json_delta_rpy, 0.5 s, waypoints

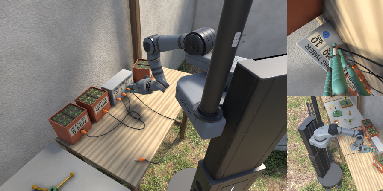R 590 319 858, 69 56 -46, -22 -45 -87, 19. Base. Camera -386 442 1590, 75 -17 -63, -26 -97 -4

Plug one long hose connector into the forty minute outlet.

{"arm": {"position": {"x": 4.5, "y": 13.2, "z": 1.2}, "rotation": {"roll": -11.8, "pitch": -13.1, "yaw": 2.2}, "grip": 0.06}, "base": {"forward": 0.1, "left": -0.1, "turn_left": 0.0}}
